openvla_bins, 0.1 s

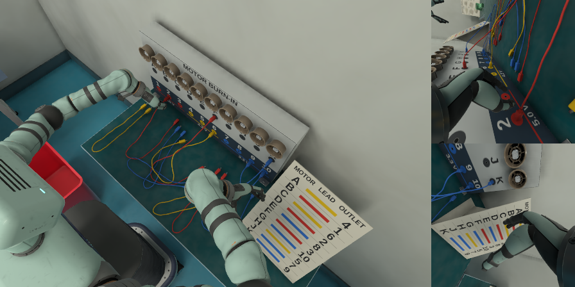R 92 185 796, 32 78 54, 78 -54 31, 81, tips 13 -10 103, 18 89 104, 3 90 105. L -229 -170 1182, 36 0 93, -72 -63 28, 13, tips 13 -22 105, 13 -57 105, 5 -37 61. Base. Camera 1075, 4 -45 -89

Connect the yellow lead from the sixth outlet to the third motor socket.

128 128 128 128 128 128 255 128 128 128 128 128 128 128 128 128 137 143 124 127 134 139 40 128 128 128 128 128 128 128 128 129 128 128 128
